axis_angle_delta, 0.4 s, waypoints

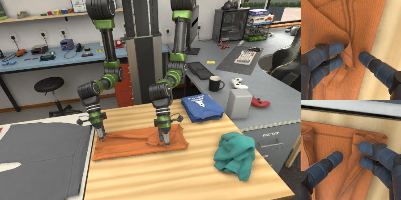R 482 -303 33, 0 0 -100, -98 -20 0, 20, tips 0 -19 146, 12 18 147, -12 19 147. L 585 -11 36, 0 0 -100, 100 -1 0, 20, tips 0 19 145, 12 -18 147, -12 -18 147. Base. Camera 1134 -121 632, -83 9 -55, 15 99 -7

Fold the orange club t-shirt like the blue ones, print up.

right position: 2.3 0.2 1.3; rotation: -0.30 -0.95 -0.01 0.1; thumb: 0.0 -0.1 -0.1; index: 0.0 0.0 0.0; middle: 0.0 0.0 0.0
left position: 1.9 -0.2 1.2; rotation: -0.42 -0.91 -0.01 0.1; gripper: 2.0; thumb: 0.0 0.0 0.0; index: 0.0 0.0 0.0; middle: 0.0 0.0 0.0
base: 0.0 0.0 0.0
